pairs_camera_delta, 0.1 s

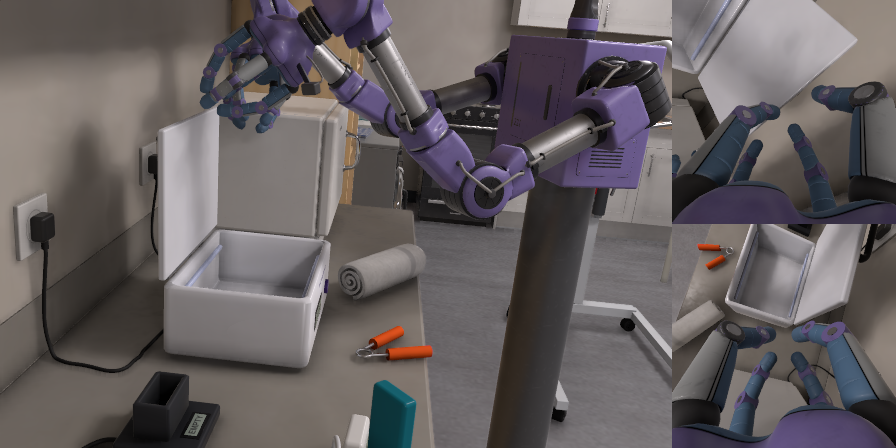R -171 -216 1377, -11 96 -27, -88 4 48, 39, tips 0 -29 179, 29 0 178, 0 29 178, -29 0 178. L -195 -216 1121, -82 53 21, -6 29 -96, 109, tips 0 65 179, 22 0 182, 0 -64 179, -22 0 183. Camera 546, 8 -96 -29

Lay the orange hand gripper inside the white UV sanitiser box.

R: position x=+0 y=+0 z=+0 grip=+1 thumb thumb_x=+0 thumb_y=-1 thumb_z=-1 index index_x=+0 index_y=+0 index_z=+0 middle middle_x=+0 middle_y=+0 middle_z=+0 ring ring_x=+0 ring_y=+0 ring_z=+0 | L: position x=+39 y=+22 z=+1 rotation rx=+0.6 ry=-3.0 rz=-3.7 grip=+1 thumb thumb_x=+0 thumb_y=+0 thumb_z=+0 index index_x=-8 index_y=+0 index_z=-2 middle middle_x=+0 middle_y=+0 middle_z=+0 ring ring_x=+9 ring_y=+0 ring_z=-3
